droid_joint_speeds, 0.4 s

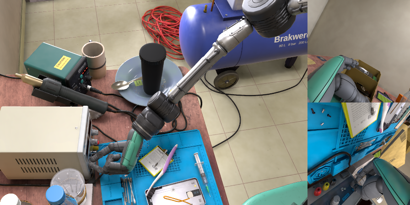R joints 4 55 -27 62 23 8 -66, 498 -579 66, 73 -64 -23, 50 74 -45, 0, tips 13 37 123, 16 56 124, 7 45 63, -10 43 55, -22 42 51. L joints 6 26 -37 92 35 15 53, 501 22 210, 42 -89 -19, -86 -32 -41, 96, tips 15 12 123, 21 -106 124, 4 -106 125, -13 -107 122, -28 -104 102. Torso joints 374. Camera 700 -223 855, -45 -39 -80, -68 73 3

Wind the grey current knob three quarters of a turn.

[0.40, 0.09, -0.69, -0.51, 0.17, 0.91, 1.33, 1.00, 0.001, 0.006, -0.005, 0.001, -0.005, -0.005, 0.000, 0.000, 0.000, 0.000, 0.000, 0.000, 0.000, 0.000, 0.000, 0.00, 0.00, 0.00, 0.00, 0.00, 0.00, 0.00, 0.00, 0.000, 0.000, 0.000, 0.000, 0.000, 0.000, 0.000, 0.000, 0.000, 0.000, 0.000, 0.000, 0.000, 0.000, 0.000, 0.000]
